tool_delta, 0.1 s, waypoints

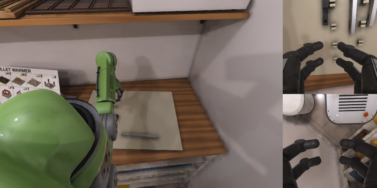R 238 832 -92, 1 100 0, -78 0 63, 34, tips 19 -25 130, 18 25 131, -18 25 131, -18 -25 130. L -161 585 537, 0 100 0, -99 0 14, 26, tips 18 21 147, 18 -21 147, -18 -21 146, -18 21 147. Base. Head 39 46. Camera 1600, 0 72 70, 100 0 0

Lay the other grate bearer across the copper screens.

R501500500500500500500t500500500i500500499m500500500r500500500 L515451522501501499499t500500500i500501500m500501500r500500500 B500500500 E499500
